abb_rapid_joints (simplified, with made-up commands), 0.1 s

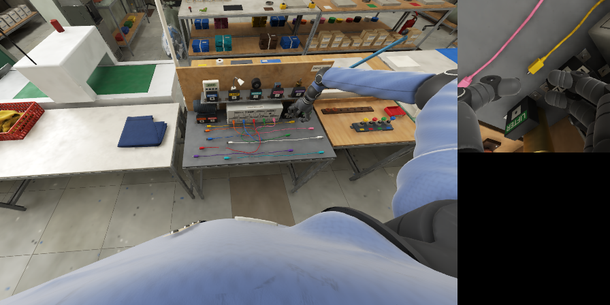R joints 79 51 -106 72 -56 -5 70, 885 -549 62, 18 -4 -98, 74 66 11, 33, tips 0 -28 159, 15 27 160, -15 27 160. Torso joints 876. Base. Camera 126 -13 877, 52 -3 -85, -6 -100 0
MoveAbsJ [79.1,50.7,-105.7,71.5,-55.8,-5.4,70.3], v10, fine, tool0;
g_MoveTo 33.1;
Set_thumb [0.0,-28.4,158.7];
Set_index [15.2,27.4,160.2];
Set_middle [-15.2,26.8,160.4];
Set_torso [876.5];
Set_base [0.0,0.0,0.0];

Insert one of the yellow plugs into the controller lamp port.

MoveAbsJ [79.7,50.2,-107.1,70.1,-55.5,-3.2,61.4], v60, fine, tool0;
g_MoveTo 32.7;
Set_thumb [0.0,-28.1,158.8];
Set_index [15.2,27.7,160.4];
Set_middle [-15.2,27.0,160.0];
